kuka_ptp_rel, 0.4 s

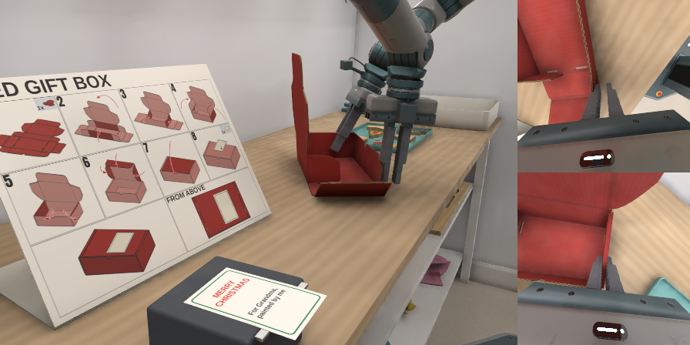R joints 58 34 -102 100 31 -53 63, 595 -118 35, 41 19 -89, 43 -90 1, 9. L joints 74 22 -127 113 51 -62 44, 419 102 33, 6 2 -100, -90 -44 -6, 15. Torso joints 846. Base. Camera 298 1039 315, 39 -87 -29, -91 -41 0

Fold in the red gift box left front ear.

R: GRIP(0.0)
L: PTP_REL {A1 0.47, A2 -3.82, A3 2.08, A4 -6.23, A5 4.78, A6 0.70, A7 -3.80}
L: GRIP(72.3)
